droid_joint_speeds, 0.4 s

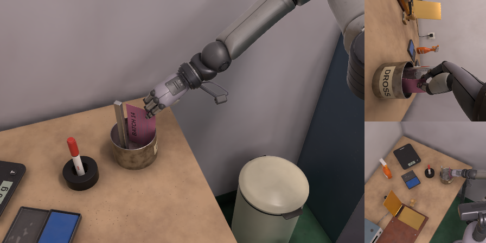R joints 71 126 69 115 -106 12 -28, 316 -506 882, 45 -44 -78, 88 36 31, 0, tips 13 34 104, 17 43 105, 5 38 53, -9 36 47. Torso joints 767. Camera 615 81 1525, -39 -58 -72, -83 55 0

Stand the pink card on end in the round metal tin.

[-0.27, -0.09, -0.05, -0.21, -0.22, 0.64, 0.58, 1.00, 0.003, 0.000, -0.002, 0.000, 0.000, 0.000, 0.000, 0.000, 0.000, 0.000, 0.000, 0.000, 0.000]
